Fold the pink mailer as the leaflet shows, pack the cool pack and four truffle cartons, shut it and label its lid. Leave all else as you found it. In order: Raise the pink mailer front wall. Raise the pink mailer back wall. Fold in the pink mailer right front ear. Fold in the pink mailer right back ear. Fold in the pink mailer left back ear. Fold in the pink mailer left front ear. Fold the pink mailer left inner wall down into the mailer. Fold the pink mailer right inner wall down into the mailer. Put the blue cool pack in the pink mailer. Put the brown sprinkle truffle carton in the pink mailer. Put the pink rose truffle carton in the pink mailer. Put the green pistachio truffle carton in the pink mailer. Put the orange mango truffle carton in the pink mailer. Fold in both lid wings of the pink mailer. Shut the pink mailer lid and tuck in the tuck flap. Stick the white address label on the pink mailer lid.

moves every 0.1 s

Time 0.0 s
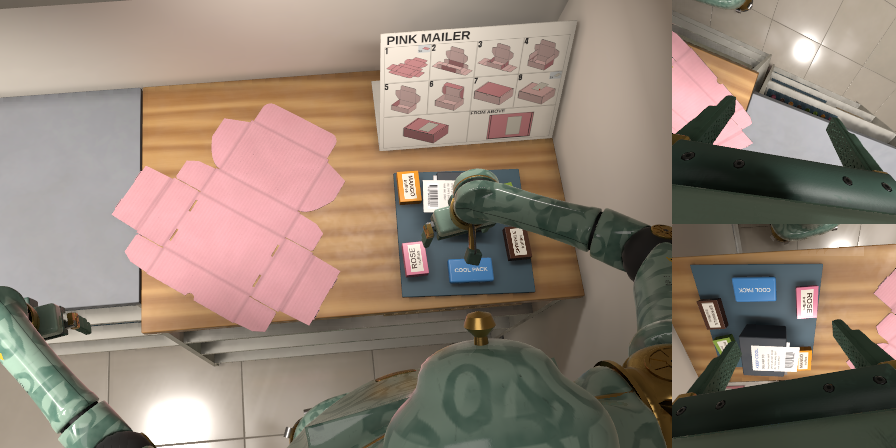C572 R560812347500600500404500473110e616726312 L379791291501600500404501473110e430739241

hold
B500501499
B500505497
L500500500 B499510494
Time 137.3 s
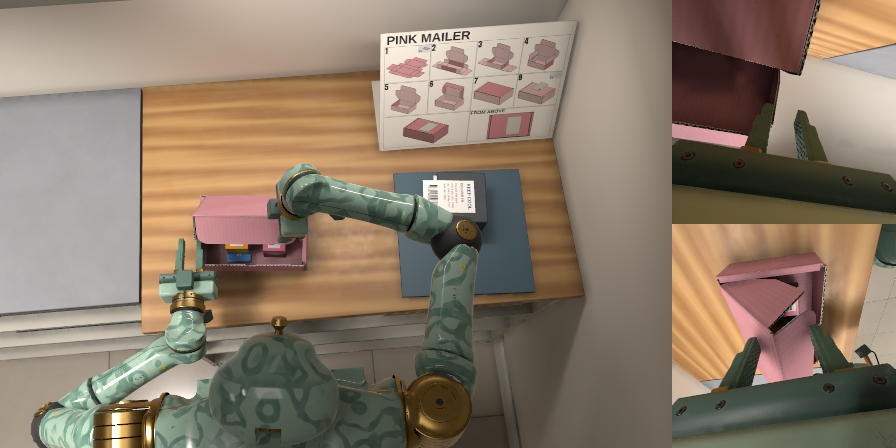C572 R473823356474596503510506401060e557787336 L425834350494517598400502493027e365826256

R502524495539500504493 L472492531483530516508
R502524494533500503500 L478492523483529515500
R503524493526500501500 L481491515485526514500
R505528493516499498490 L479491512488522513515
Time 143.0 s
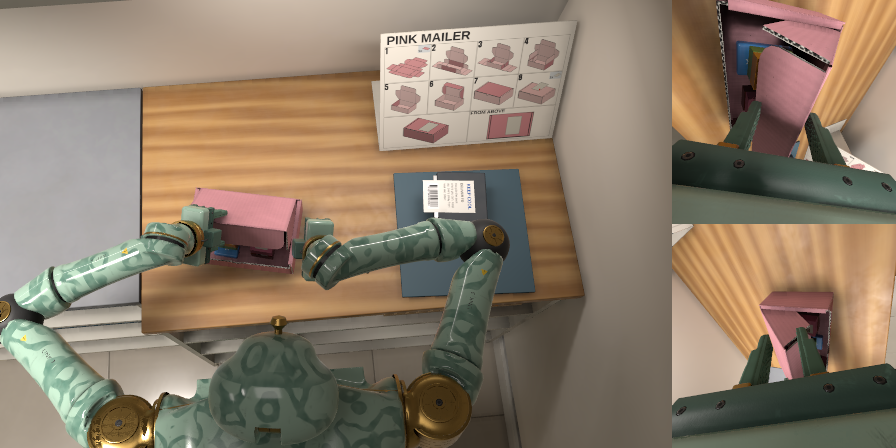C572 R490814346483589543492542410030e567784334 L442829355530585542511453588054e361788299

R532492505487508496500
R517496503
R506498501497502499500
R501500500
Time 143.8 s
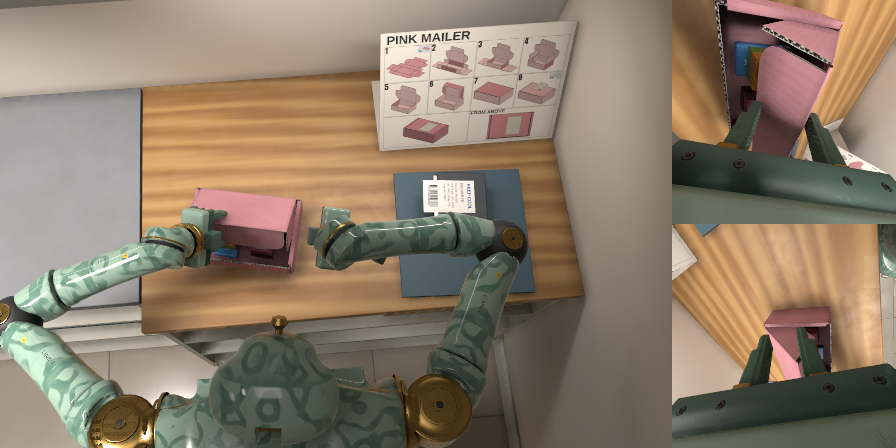C572 R496813347487593535488534407030e574778332 L442829355531584545511450586054e361789298

L499516494514500498508
L499520492515500498493
L499521491502500500500
L499519491485500502496
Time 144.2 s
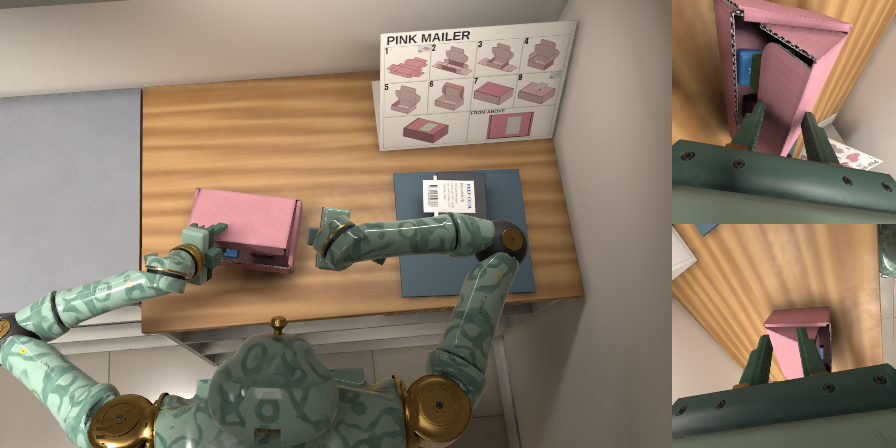C572 R496813347487593536488534407030e574778332 L441837352532578554510441580043e358796291

L499515491470499504500
L498513489461499505513
L499511489457500505500
L499509491458501505516
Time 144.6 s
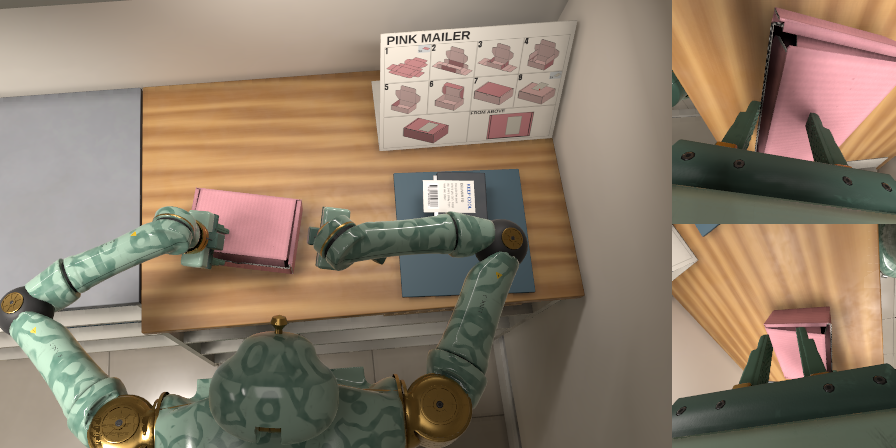C572 R496813347487593536488534407030e574778332 L441842348527595514511483598056e365790302

L500507495466501504500
L501505498477500503500
L501503499488500502500
R500499499 L500501499495500501500
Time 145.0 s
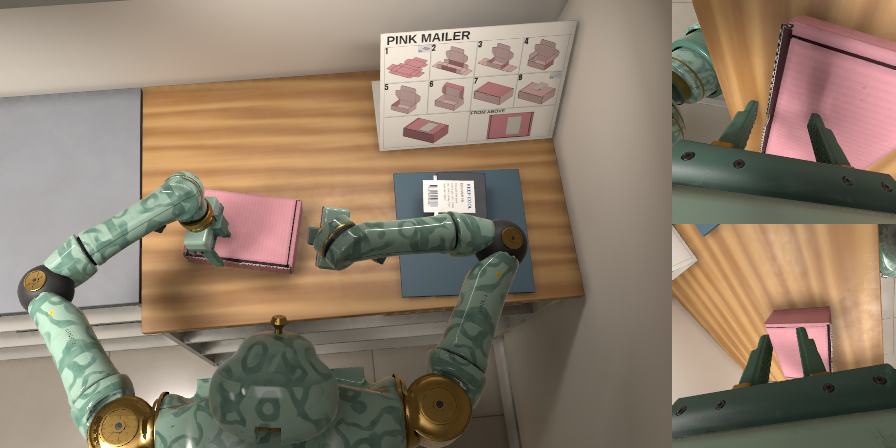C572 R496813347487593535488534407030e574778332 L441844347523595478512520597060e374787311

hold
hold
R505502503503504498500 L500492499500500500503
R511504507506509495500 L499482500500499500485
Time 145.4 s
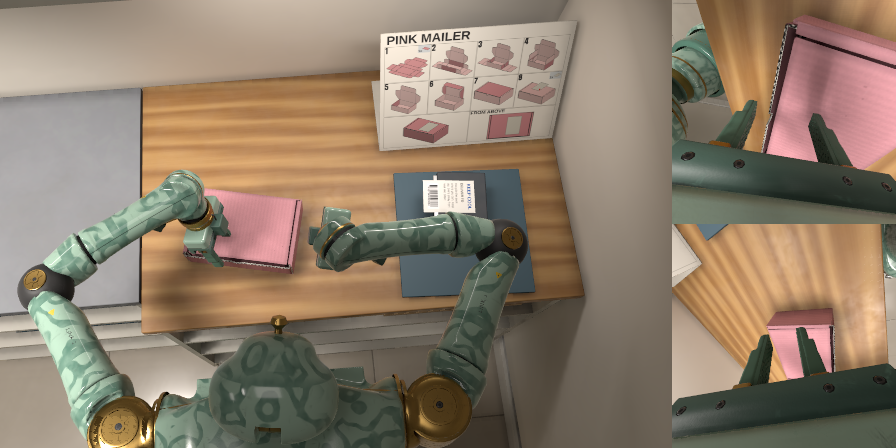C572 R498813348490592538486537408030e574778332 L441842347523595477512520597058e374786312

R521507512510518491500 L493472507501496500500
R529510517514525487500e489478506 L485466516501491500490
R533511520516529485500e483474507 L472470529501483500500
R534512521517530485500 L461478541501476500493
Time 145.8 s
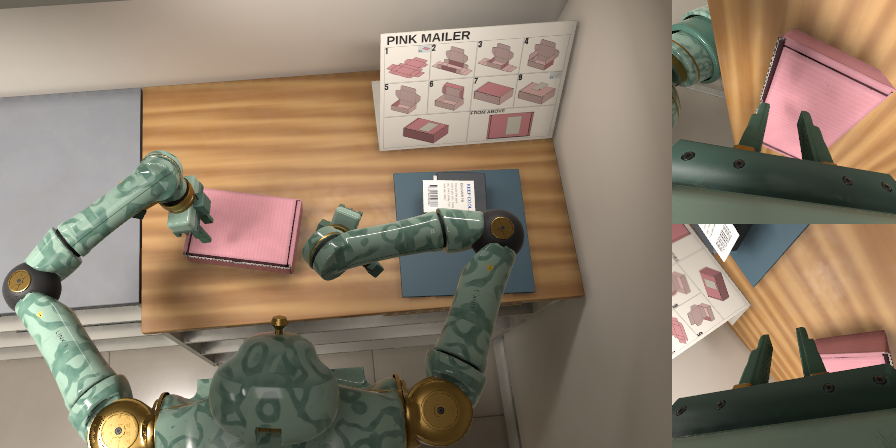C572 R508817354517584552467555423030e570770334 L435831354525595482498519598035e371779311

R536510522518530484500 L455482547501472500500
R539509523518530484500 L455484547501472500492
R542506525518531484500 L463487539502477501500
R543505525517531485500e467484505 L475491527502484501500
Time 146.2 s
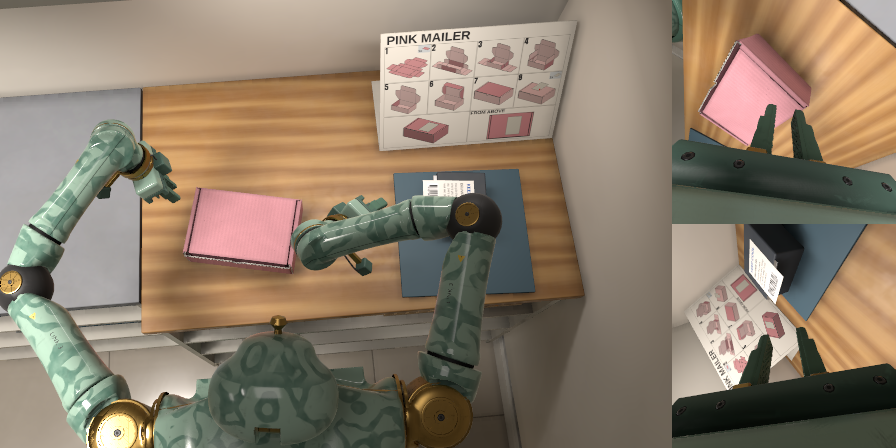C572 R524822364557561554455579458030e558758336 L417824372530595493463518591020e370774310

R543504525517530485500e470491504 L488495513501492501500
R542504524517529485500e469499504 L496498504
R532500519514522488500e474502503
R521502511509515493500e485505502 L500501499
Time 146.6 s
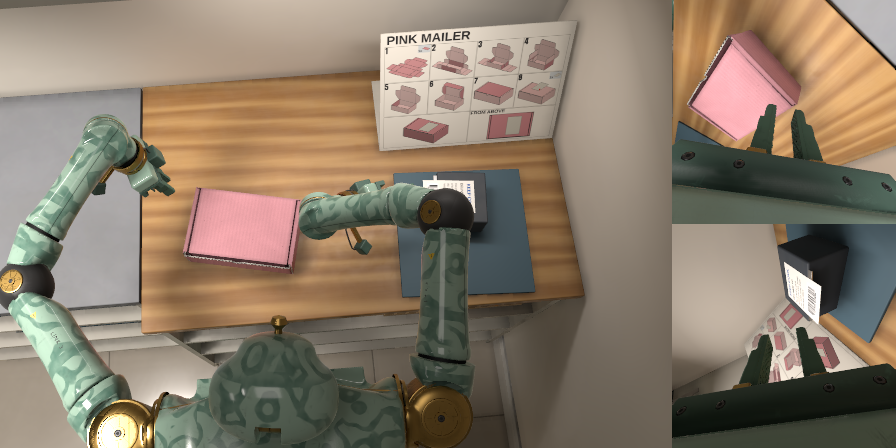C572 R541823375587534536464593497030e546757338 L414823376530595496456517588020e370774310

R510500505505507497500e493503501
hold
hold
R500499500500500500500
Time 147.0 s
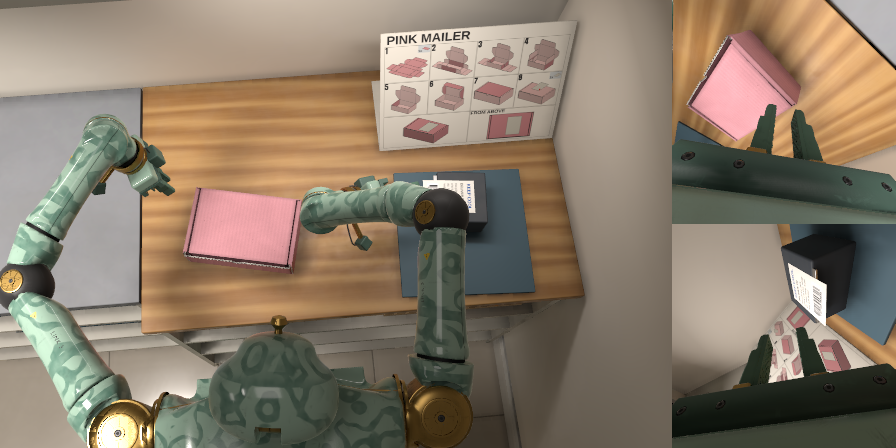C572 R543823376589532533466594501030e544758338 L414823376530595496456517588020e370774311

R500500500
hold
hold
hold
R501512500
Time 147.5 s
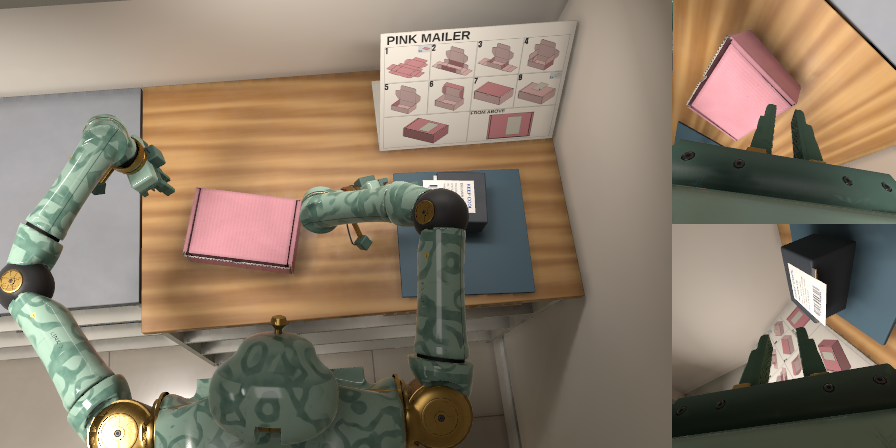C572 R543823376589532533466594501030e544758338 L414823376530595496456517588020e370774310

R503525501500500500511
R509537503
R515539505500499500509e514537501
R521530506e520532499
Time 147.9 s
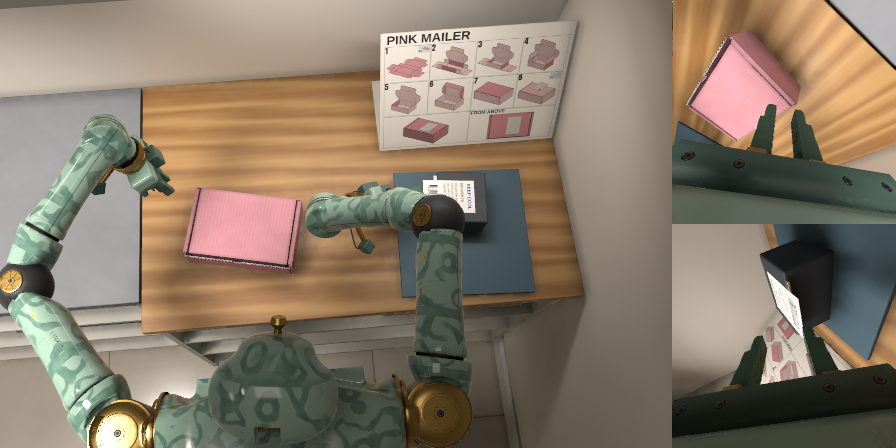C572 R545835377589532533466594501044e546770339 L414823376530595496456517588020e370774310

R524518507e523521497
R520508507
R515504505
R508501502
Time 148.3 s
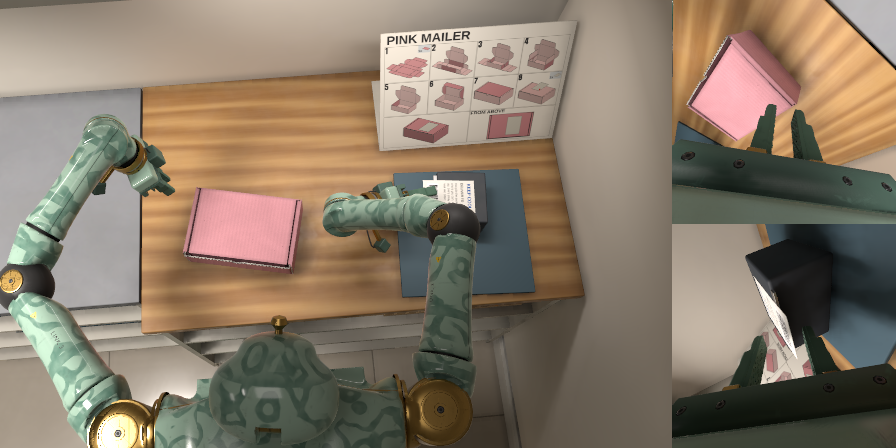C572 R554842380589532533466594501044e553776338 L414823376530595496456517588020e370774310

hold
hold
R500499500500500500460
R500499500500500500460
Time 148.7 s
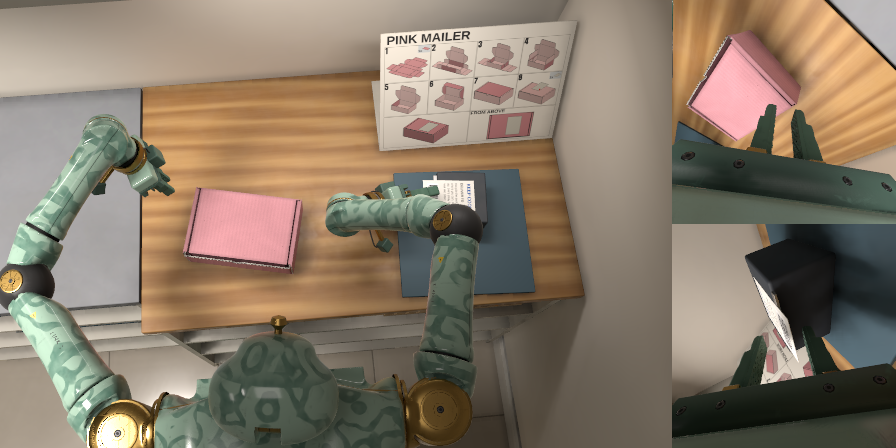C572 R555842380589532534466594501035e554776338 L414823376530595496456517588020e370774310

R500500500500500500464
hold
hold
hold
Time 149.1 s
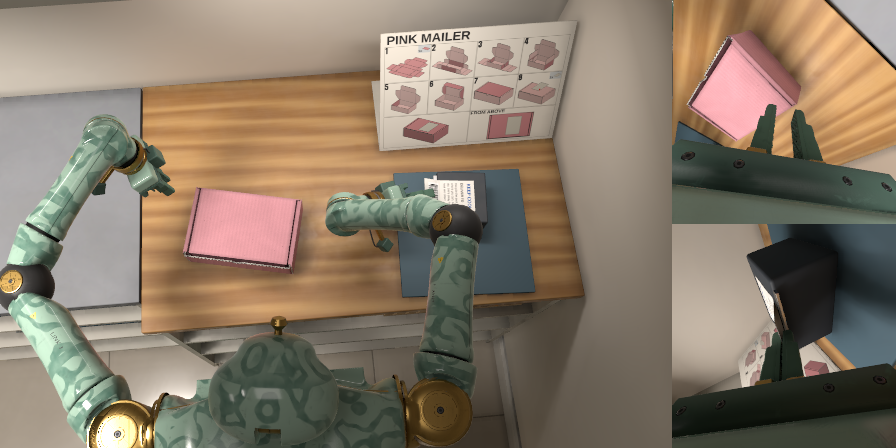C572 R555841380589531533467594501000e554776338 L414823376530595496456517588020e370774310

R501497499
R504492499
R508485499
R513480499
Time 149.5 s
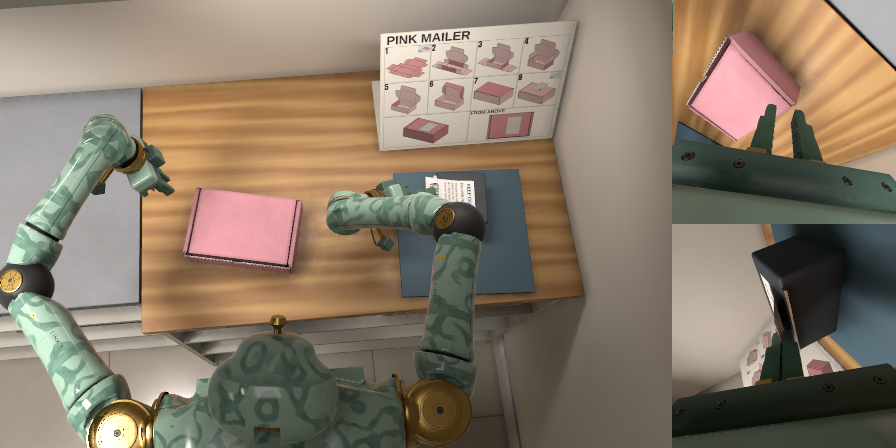C572 R556838380589532534466594501000e556773338 L413823376530595496456517588020e370774310

R517477500
R518476500
R519476499
R519477499
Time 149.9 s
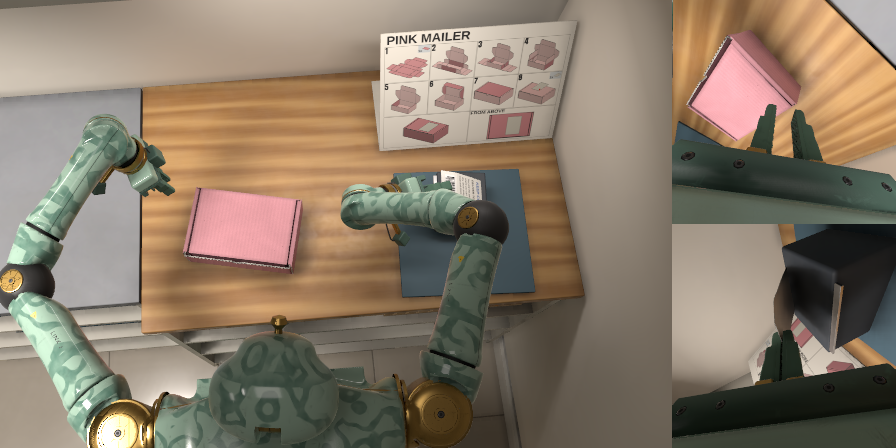C572 R563829380588532534466594500000e564765336 L414823376530595496456517588020e370774310

R519477500e522488491
R518477500
R515476499
R512476499
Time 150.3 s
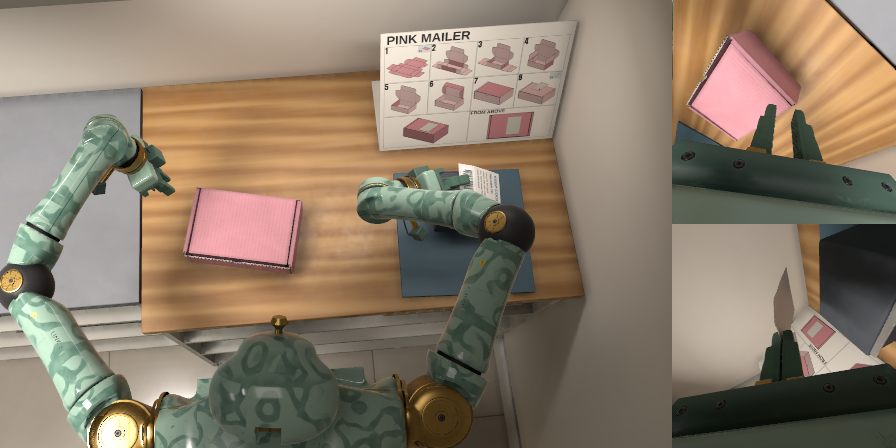C572 R571819380588532534466594500000e572759332 L414823376530595496456517588020e370774310

R509480499
R506486500
R503493500
hold
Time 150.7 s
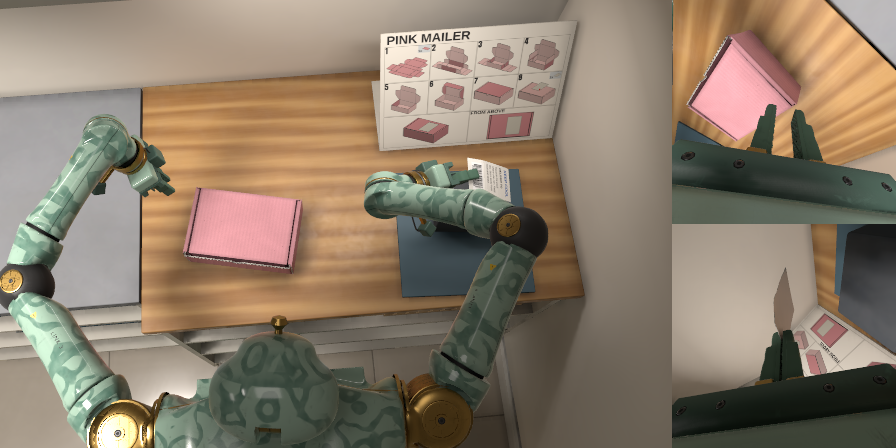C572 R573813380589532534466594500000e576756330 L414823376530595496456517588020e370774310

hold
hold
B495500500
B483500501
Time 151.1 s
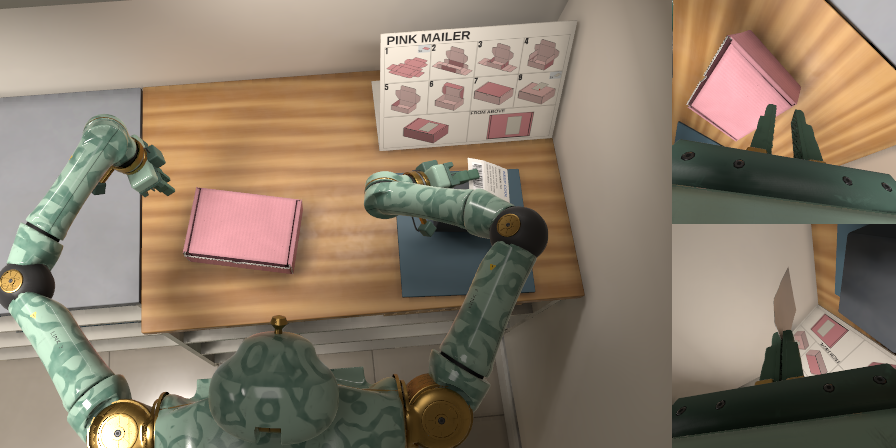C572 R573814380589532533466594500000e575756329 L414823376530595496456517588020e370774310

B469500503
L500497495501499500500 B460499504
B463499504
B475500502
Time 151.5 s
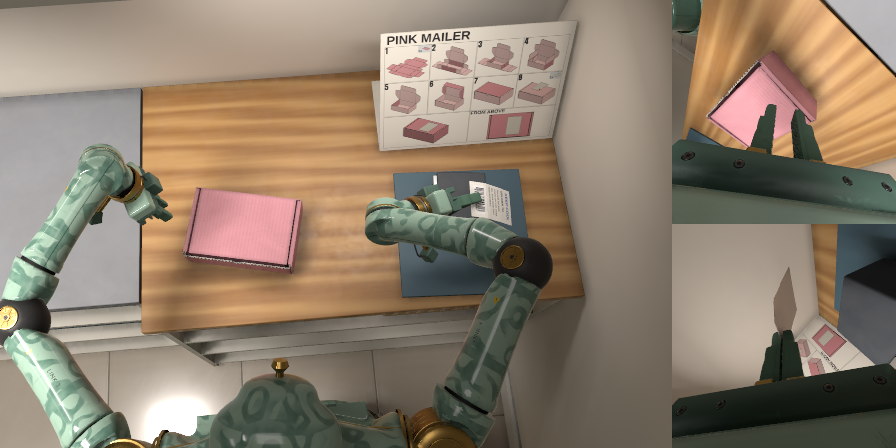C572 R574813365588532535466594501000e576756316 L414822359530595497455517588020e371774294

R500502504
hold
hold
hold
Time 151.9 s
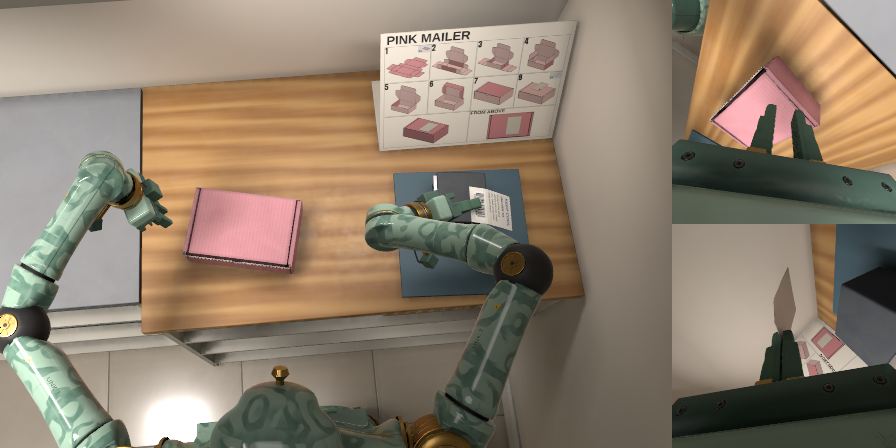C572 R574814365588532534466594500000e576756313 L414823358530595497455517587020e371774292

hold
hold
hold
R490500499500497500500
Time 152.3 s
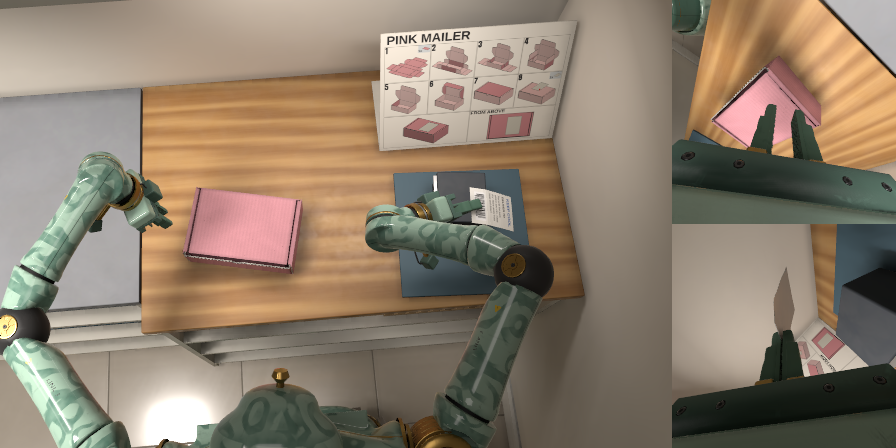C572 R574813364588532534466594500000e576756313 L414823358530595497455517587020e371774292

R477500498500492500500
R459501498500486500500
R445502498500482500500e475499510
R437503498500479500500e471502511
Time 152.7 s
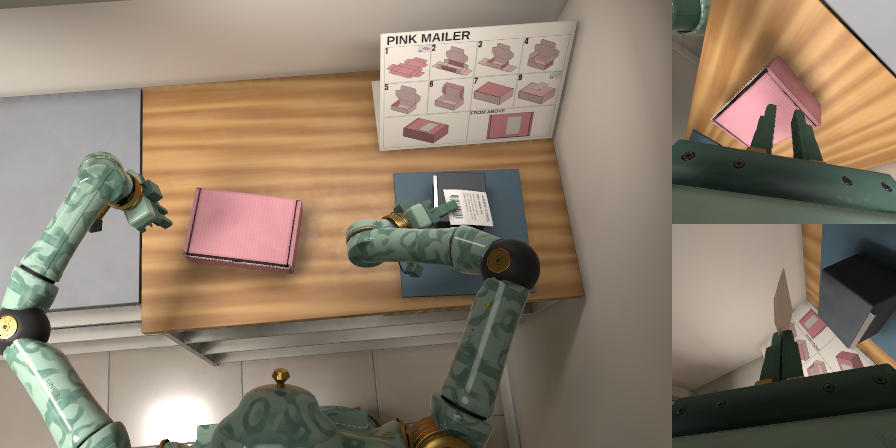C572 R561814363582532547466594495000e569754316 L414823358530595497455517587020e371774292

R436503498500478500500e472505510
R436502498500477500500e473508509
R436503497500476500500
R435503498500476500500
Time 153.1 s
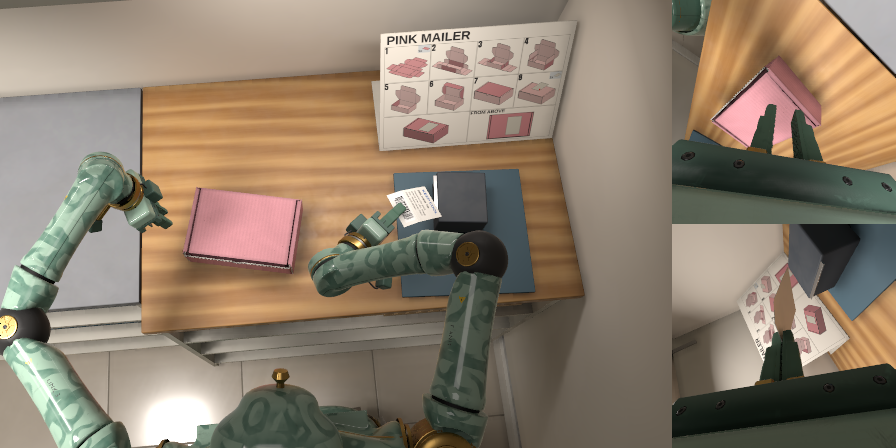C572 R535815363564532570470594485000e557757320 L414823358530595497455517587020e371774292

R435503498500476501500
R434503498500475501500
R434503497500475500500
R434502498500475500500
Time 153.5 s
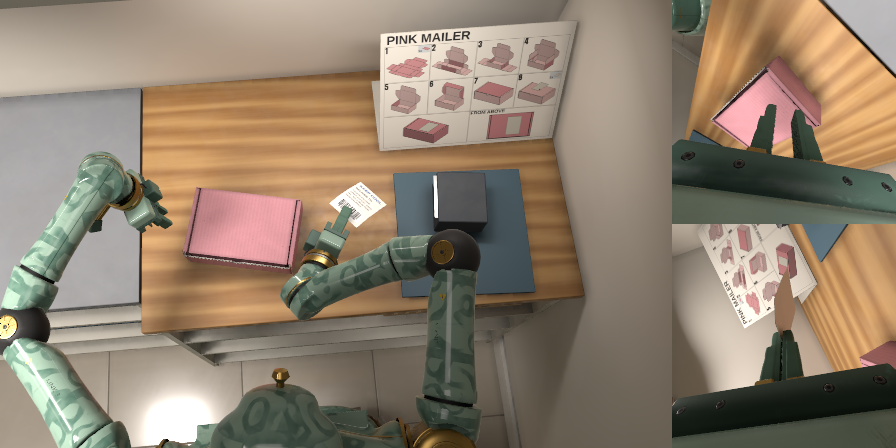C572 R504817362532532589478594474000e548763322 L414823358530595497455517587020e371774292

R435502498500475500500
R435503498500476500500
R435503498500476500500e475501499
R436502498500477500500e474496498
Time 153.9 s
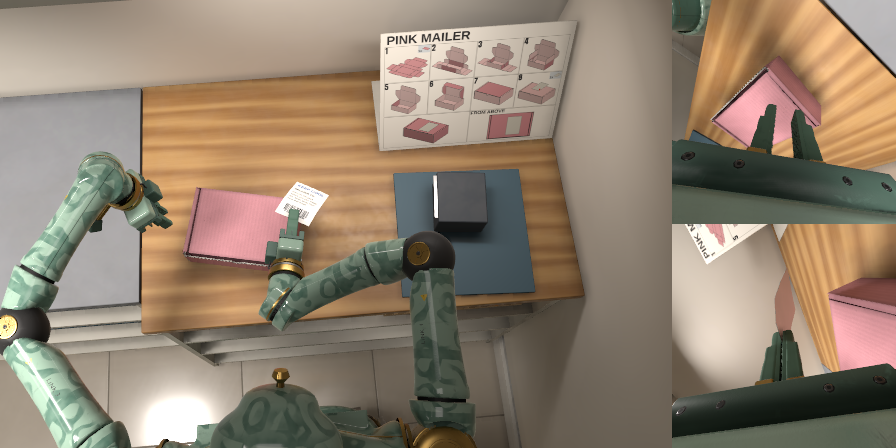C572 R480818361505532595486594469000e538767322 L414823358530595497455517587020e371774292

R439501498500478500500e477494498
R451502498500482500500e481496498
R466501499500487501500
R483500499500493501500
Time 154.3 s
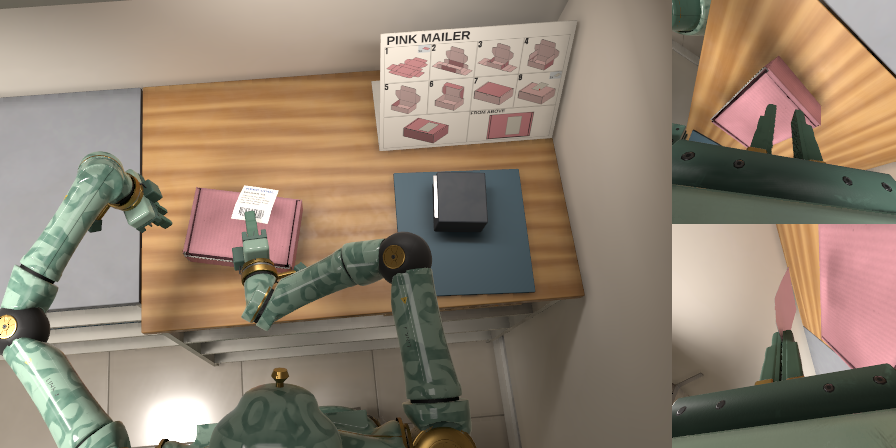C572 R456819360478532592496594466000e529765321 L414823358530595497455517587020e371774292

hold
R500499500
hold
R500501500 L501499501500499500500
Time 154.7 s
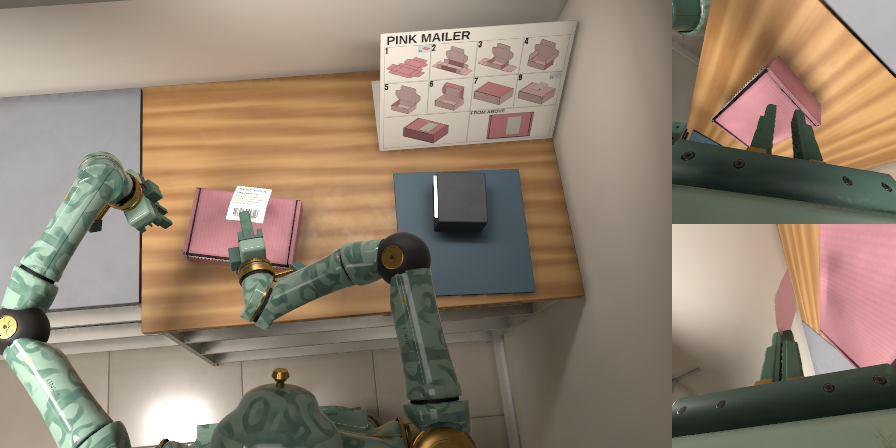C572 R454819360476532592496594466000e529765321 L414823358530595497455517587020e371774292

R500508498 L504500506500494502500
R499517496 L509501513499487504500
R499529493e491520499 L516502524498476507500
R498538491e490525498 L523503532497467509500
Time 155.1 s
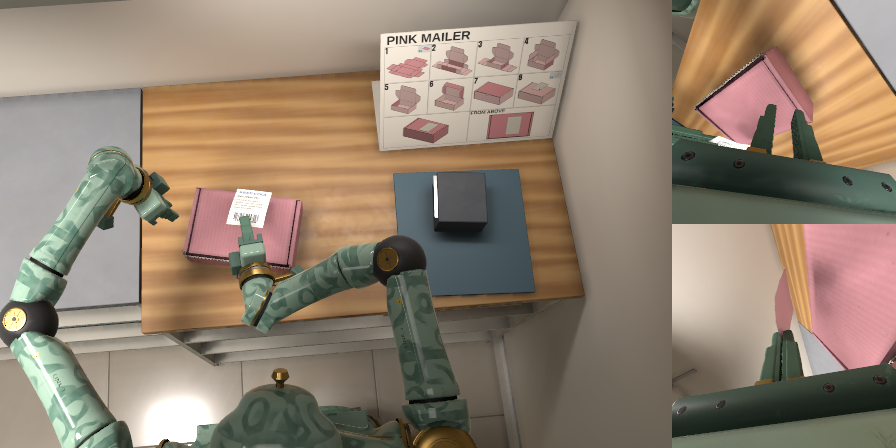C572 R454826358476532592496594466000e527770321 L417824363525597500438516577020e376772296

R499538489e488528496 L532505531497464510500
R499533489 L541509525498466510500
R499523491 L550513514499471509500
R499514493 L557518504499476507500
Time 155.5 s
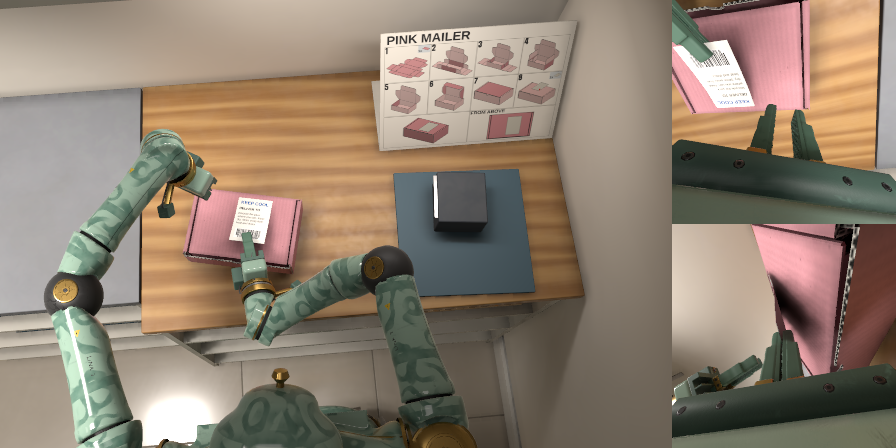C572 R453840354476532592496594466000e524781320 L433828374510599504408508539020e395770306

R500506497 L559520500499479506500
L556522498499481506500
L540525498499487504500
L523529499500493502500
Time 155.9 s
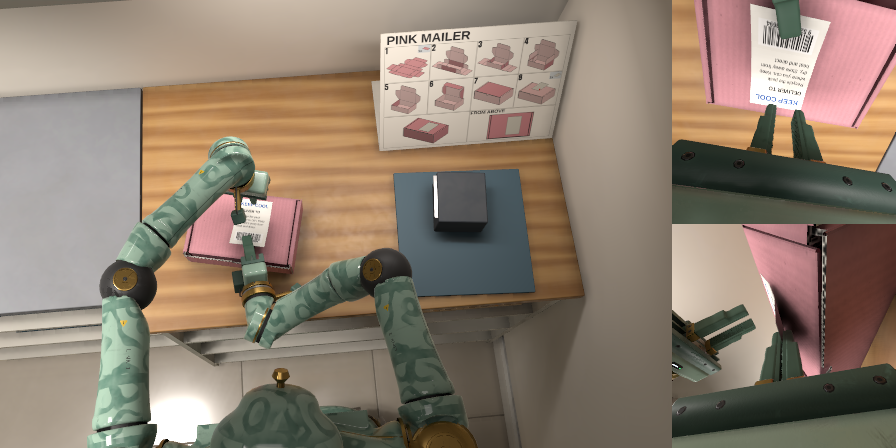C572 R453842354476532592496594466000e523782319 L454836374502600504401501515020e416773311

R500499499 L508527500
L503522500
L501514499500500500500
L500507499
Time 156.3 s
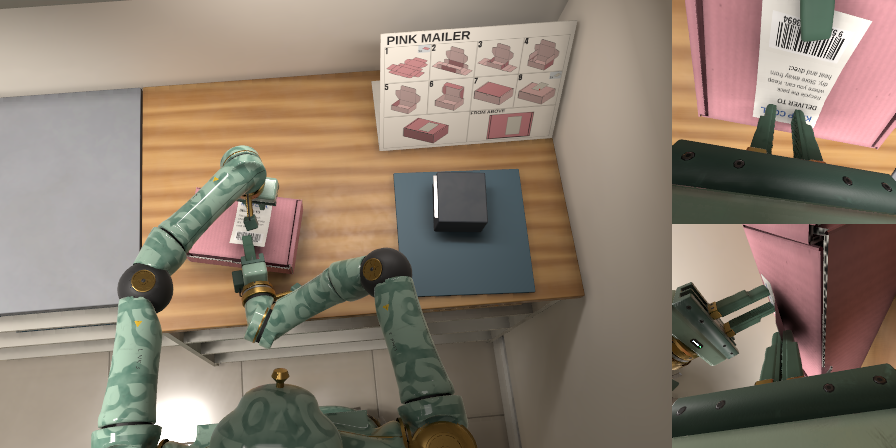C572 R453841354476532592496594466000e523782319 L457846374500600504401500511020e420778311

L500505500
hold
hold
R500500499500500500514
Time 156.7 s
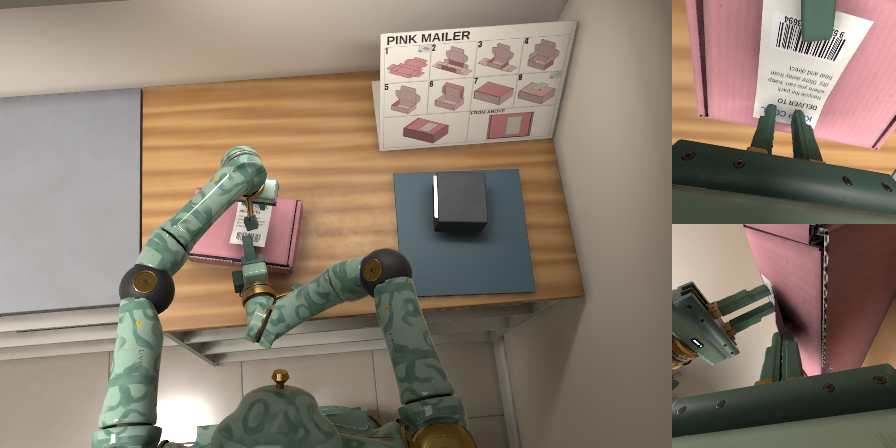C572 R453841354476532592496594466000e523782319 L457846374500600503401500511020e420778311

R500499498500500500510 L500504500
R501499494
R503498491
R506494484
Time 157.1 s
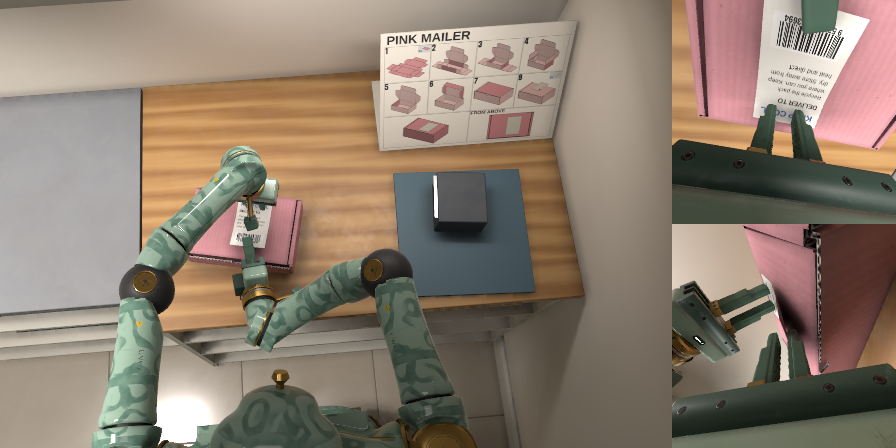C572 R454841352476532592496594466010e524783319 L457846374500600503401500511020e420778311

R510488478e508497503
R517477480499499500500 Le499498500
R524468486497498500508 L500503499
R531468493494494500500 L500500498
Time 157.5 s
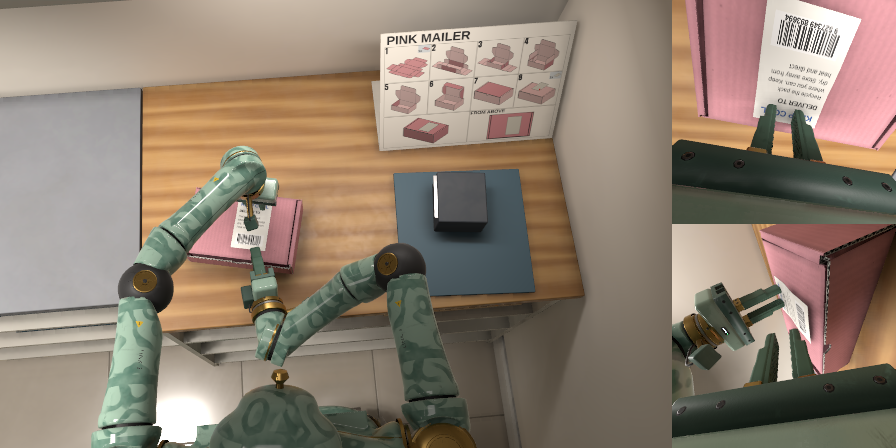C572 R461832344474534590497593464018e531778322 L457846374500600504401500511020e420777311

R537474498490490499528 L500497496
R540478501487487499500e565445496 L499497490
R539481501486486500533e568447487 L498498484
R530486500488489500500 L497503486
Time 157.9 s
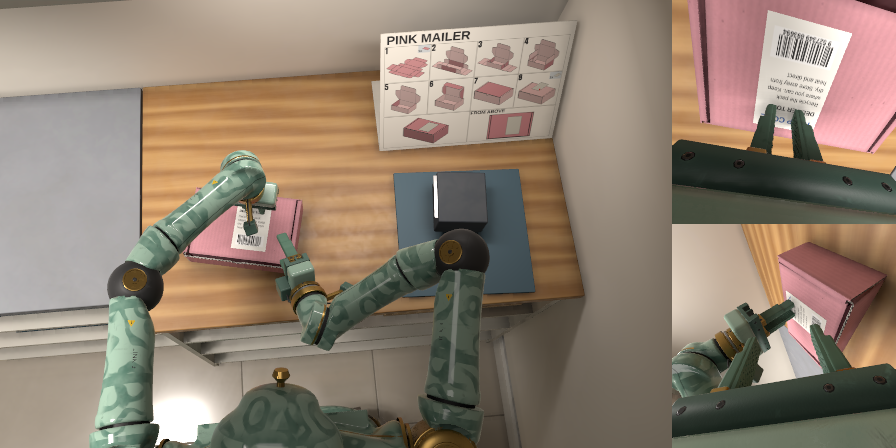C572 R476823344460548578504586449076e556758321 L457845370500600504401500511020e415776311

R520490499492492500500 L498506492
R510495500496496500500
R504498500498498500500
L499501497
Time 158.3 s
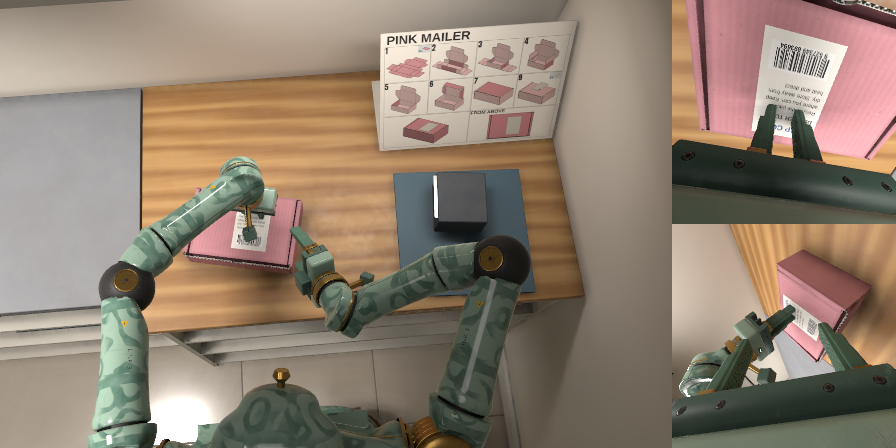C572 R482821343455554571508582443079e566752317 L457846369501600504401500511020e412776311

L499498495
L498497489500500500500
L498498484
L498503486
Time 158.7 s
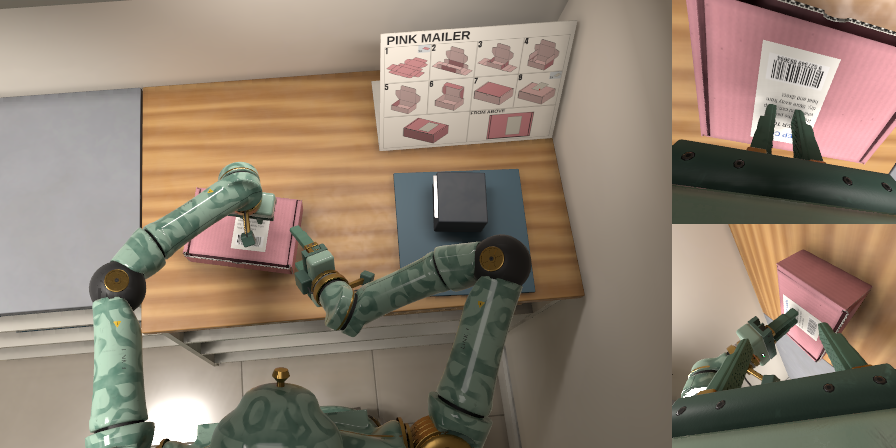C572 R482820343454554571509582443079e567752316 L456845365501600504401500511020e408774310

L499506493
L500505498
hold
L500501498
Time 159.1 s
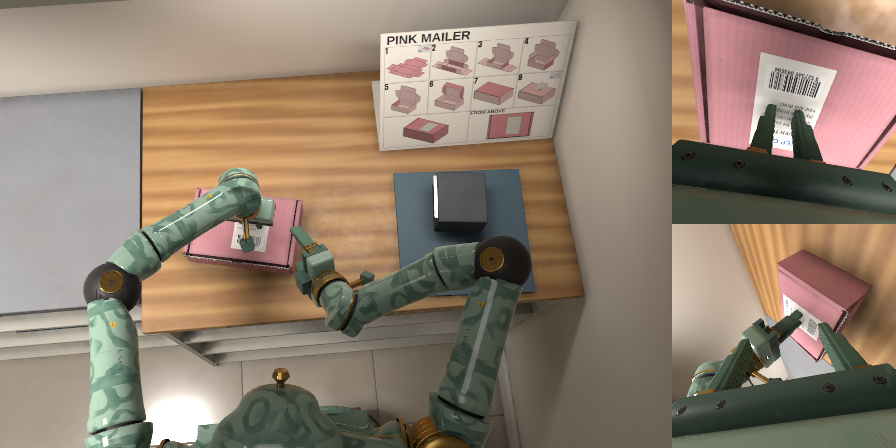C572 R482820343454554571509582443079e566752316 L456846363501600504401500511020e407774310

L500498495
L499497488
L498498483
L498503486
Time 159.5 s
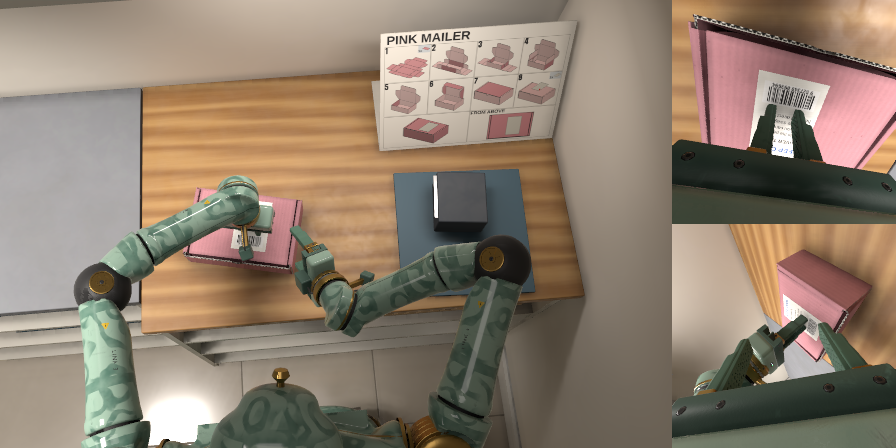C572 R482820343454554571509582443079e566752316 L456846359500600504401500511020e403773309

L499506493
L500505498
hold
L500501498
L500498496
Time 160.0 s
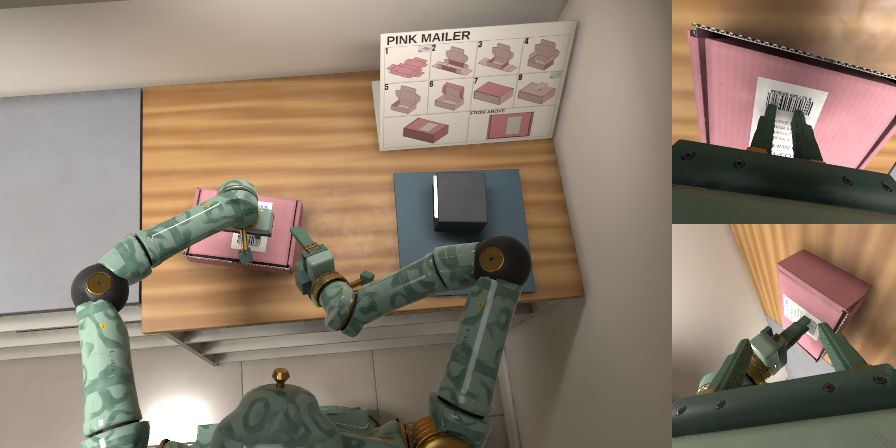C572 R482820343454554571509582443079e566752316 L455846357501600504401500511020e402773309

L499498488
L498499482
L497503486
L499506493
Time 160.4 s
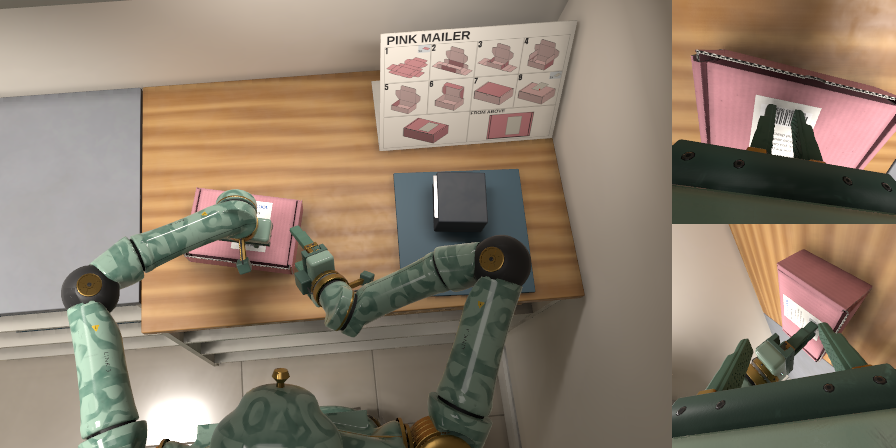C572 R482820343454554571509582443079e566752316 L455847352501600504401500511020e399772308

hold
hold
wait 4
R499500499
hold
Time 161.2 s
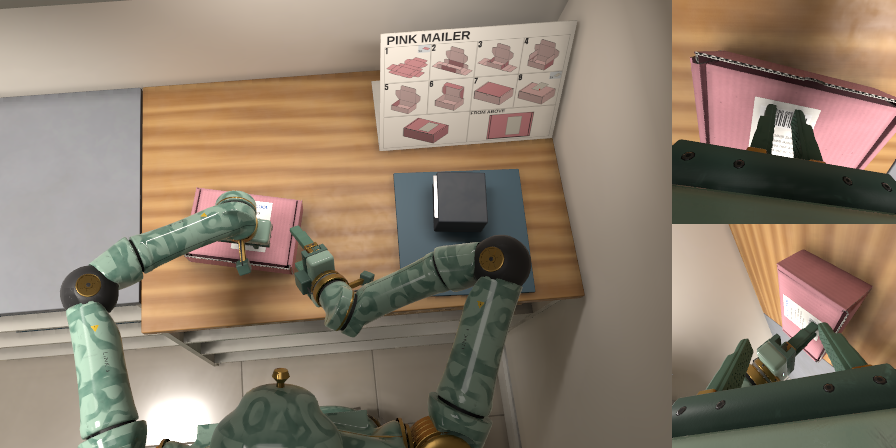C572 R482821343454554571509582443079e566752317 L455847352501600504401500511020e398772308

hold
hold
L500498498
L499489499
L495476501500501499500
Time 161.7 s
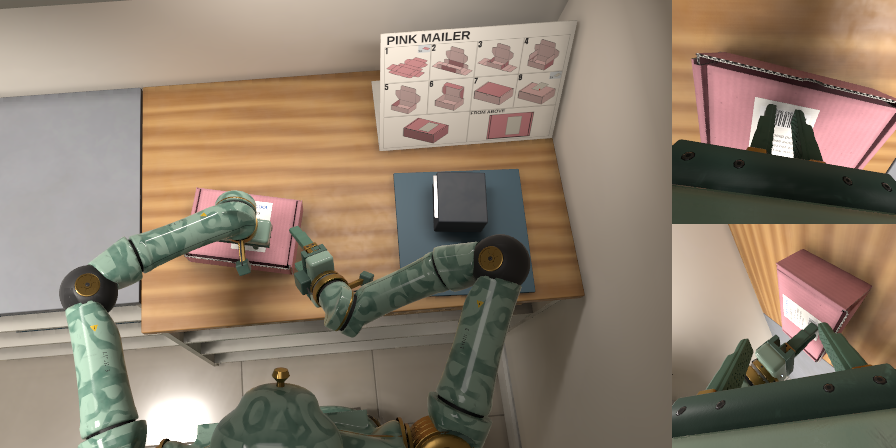C572 R481821343454554571509582443079e566752317 L455845351501600504401500511020e398771308

L488466503500503498511
L472466507499507495500
L457470512499511493534
L447474515499513491500
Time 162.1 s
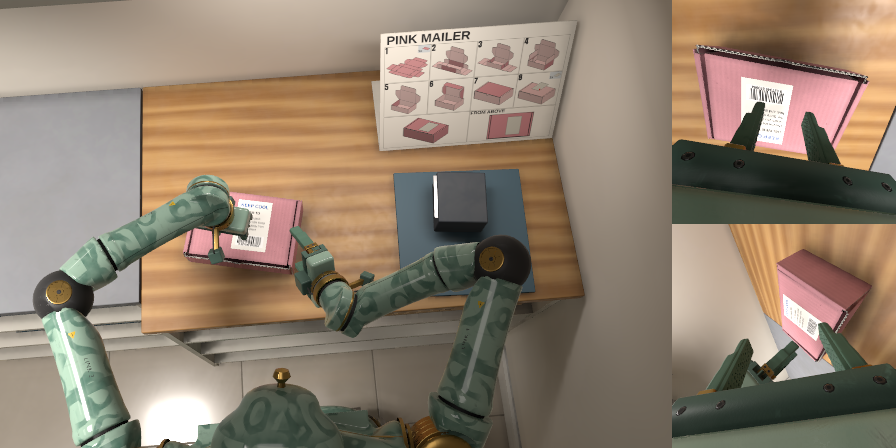C572 R482821343454554571509582443079e566752317 L444832354507600503402507520054e388766303

L445476515499513490524
L445476514499513490500
L447477514499513491527
L457482511499510493500
